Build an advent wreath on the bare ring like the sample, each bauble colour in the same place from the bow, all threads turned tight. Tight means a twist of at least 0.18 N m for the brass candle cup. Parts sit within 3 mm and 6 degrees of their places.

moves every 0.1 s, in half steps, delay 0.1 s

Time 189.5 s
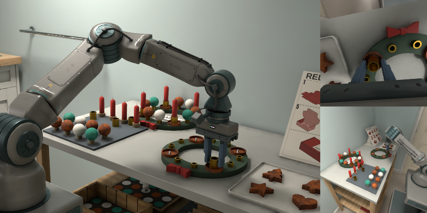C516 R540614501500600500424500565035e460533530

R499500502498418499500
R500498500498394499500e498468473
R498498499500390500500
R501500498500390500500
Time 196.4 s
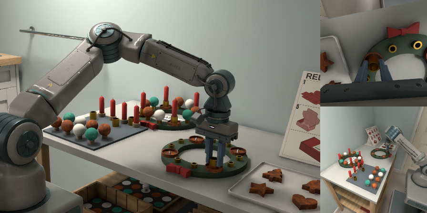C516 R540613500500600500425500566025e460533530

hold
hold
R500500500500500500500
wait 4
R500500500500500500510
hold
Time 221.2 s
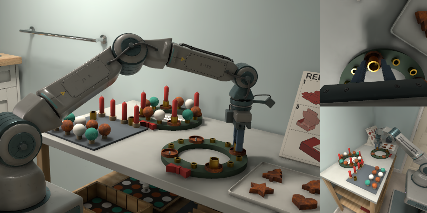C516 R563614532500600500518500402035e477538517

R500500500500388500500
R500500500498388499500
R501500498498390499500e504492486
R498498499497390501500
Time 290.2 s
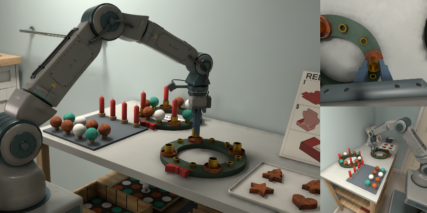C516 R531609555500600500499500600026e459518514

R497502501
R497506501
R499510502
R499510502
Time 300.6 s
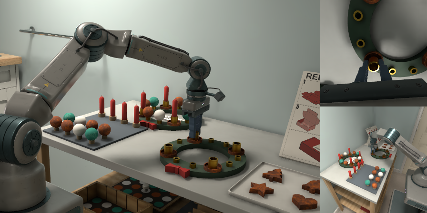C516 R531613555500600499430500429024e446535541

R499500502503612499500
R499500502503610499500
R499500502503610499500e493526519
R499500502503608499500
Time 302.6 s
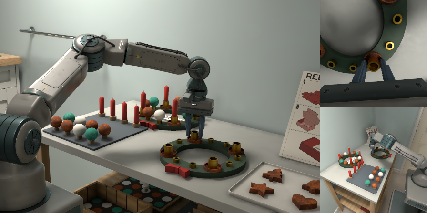C516 R531613555500600499406500534035e444543547

hold
R500500500500480500500
R500500500501438498500
R500500500500404500500e502476485
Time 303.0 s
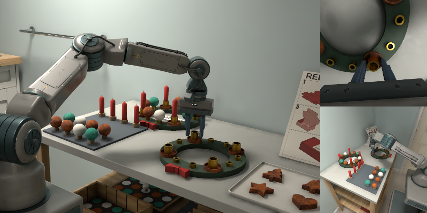C516 R531613555500600500401500516035e444541546

R500498500500390500500
R500500500498388499500e505478484
R500498500498388499500
R500500500497390501500
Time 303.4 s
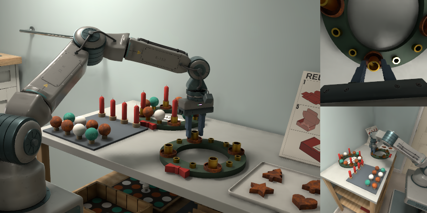C516 R530613555501600500419500442035e445536542

R500500500499390502500
R500500500500390500500e511476478
R500498500500390500500
R500500500498388499500
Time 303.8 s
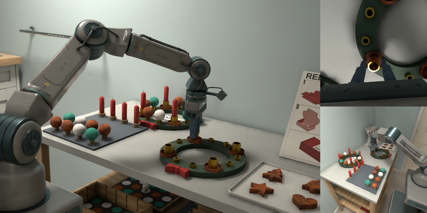C516 R530613555500600500483500401035e447531537

R501498498498388499500e512480477
R501500498498390499500
R500500500497390501500
R500500500497390501500
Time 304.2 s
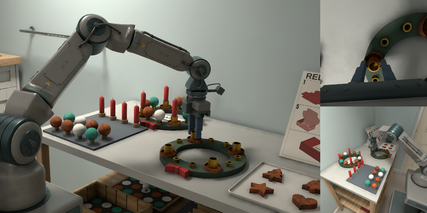C516 R531613555500600500558499419035e450527532

R500498500500390500500e514482476
R500500500500390500500
R500500500498388499500
R500500500498388499500
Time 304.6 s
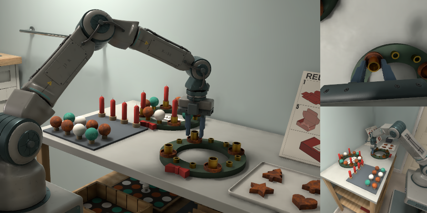C516 R531613555500600500599500484035e453523527

R500498500498390499500e514488476
R500500500497390501500
R500500500497390501500
R501498498500390500500
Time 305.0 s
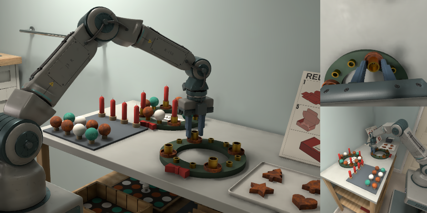C516 R530613555500600499581500558035e456521522

R501498498500390500500e514490476
R500500500500408500500
R499500502500450500500
R500500500500484500500
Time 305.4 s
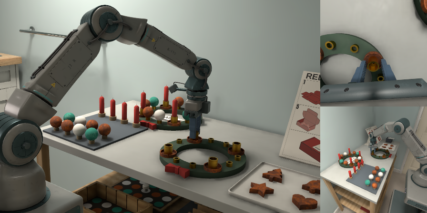C516 R531613555500600500533500594035e459519517

R500500500
hold
R501500498500502500495
R500500500
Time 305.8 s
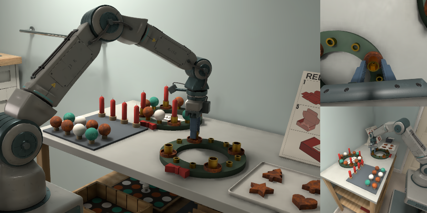C516 R531613555500600500533500595031e459519517

R500500500500500500495
hold
R500500500500500500495
hold
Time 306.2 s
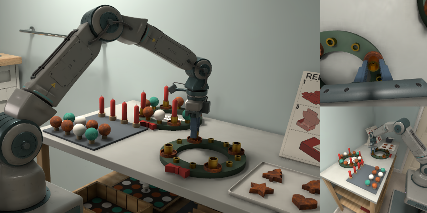C516 R531613555500600500533500594024e459519517

R499500502500500500495
hold
R499500502500520500495
R500500500500562500504
R500500500503596499500
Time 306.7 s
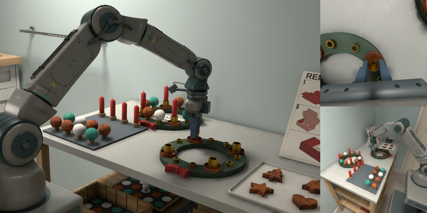C516 R531613555500600500549500587024e458520519

R499500502503608499500e482508526
R499500502503610499500
R499500502503610499500
R501500503503610499500
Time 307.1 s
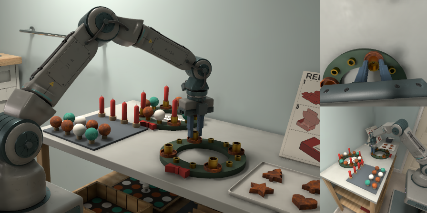C516 R531613555500600499596500528024e455522524

R501500503503612499500e482514529
R501500503503612499500
R501500503503610499500
R501500503501610498500
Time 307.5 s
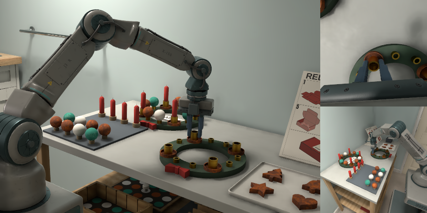C516 R530613555499600499587500452024e452525529

R501500503501612498500e482520529
R502500501501612498500
R502500501501610498500
R502500501501610498500e485520526
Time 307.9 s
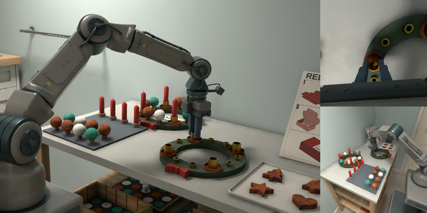C516 R530613555499600499527500404024e449529534

R502500501502610497500
R502500501502612497500
R502500501501612498500e487526525
R500500500501612498500
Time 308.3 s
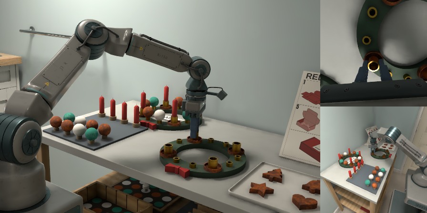C516 R530613555500600499451499413024e446533540

R500500500503610499500
R500500500503610499500e490524520
R500500500503612499500
R500500500501612498500
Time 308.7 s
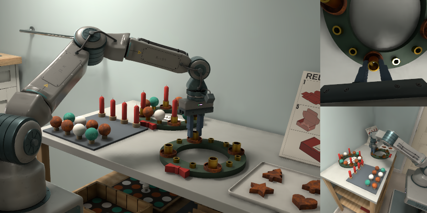C516 R531613555500600500404500473024e445538544

R500500500501610498500e490526520
R500500500501590498500
R500500500501550498500
hold
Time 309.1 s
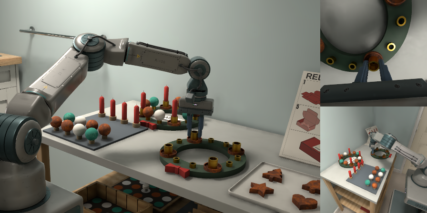C516 R531613555500600499405500532024e444543547

R498500499501502498500
hold
hold
R500500500500500500500
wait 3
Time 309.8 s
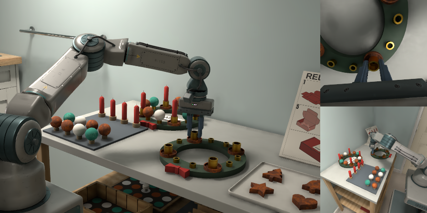C516 R531613555500600500406500533024e444542547

R500500500500500500511
hold
hold
hold
R500500500500486500500
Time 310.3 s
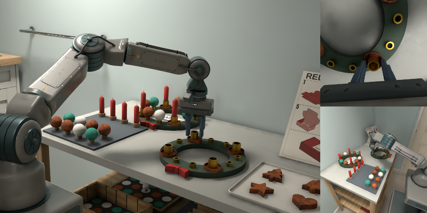C516 R531613555500600500406500533035e444542547

R498498499500448500500
R498498499500410500500
R500498500500392500500e502476485
R500500500498390499500
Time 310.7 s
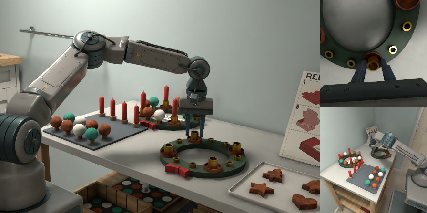C516 R530613555500600500400500491035e445538544

R500500500498390499500
R500500500500390500500
R501500498500388500500e511478478
R500500500498388499500
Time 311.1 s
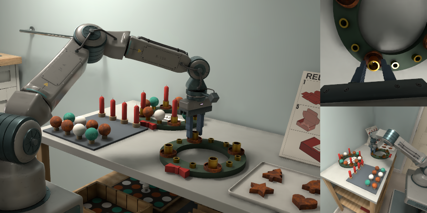C516 R530613555500600500436500423035e446533540

R500500500498390499500
R502498501498390499500
R500498500497390501500e513480478
R500498500497390501500
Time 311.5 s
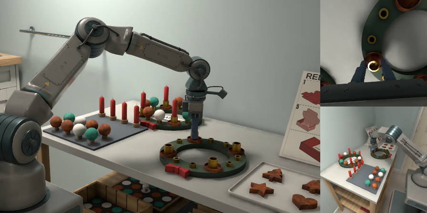C516 R531613555501600500509500400035e448529535

R500500500499390502500
R501500498500388500500e513482475
R500500500500388500500
R500500500498390499500
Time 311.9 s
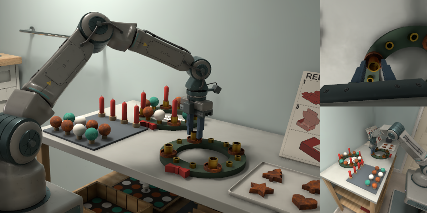C516 R531613555500600500577500436035e451525530

R501498498498390499500
R501498498498390499500
R500500500498390499500e513488478
R500500500497390501500
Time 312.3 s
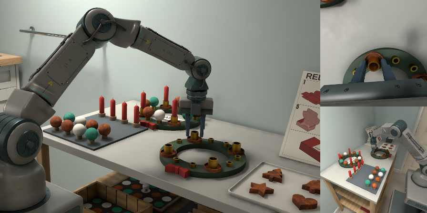C516 R531613555501600500600499509035e454522524

R499500502497388501500
R500498500500388500500
R500500500500390500500e514490476
R500500500500404500500
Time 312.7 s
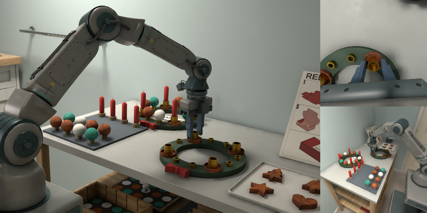C516 R531613555500600500564500577035e458519519

R500500500500442500500
R501500498500478500500
R500500500
hold
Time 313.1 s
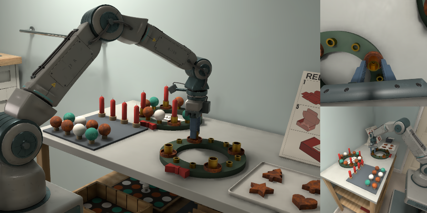C516 R531613555500600500533500595035e459519517

R500500500500502500495
hold
R500500500500500500495
hold
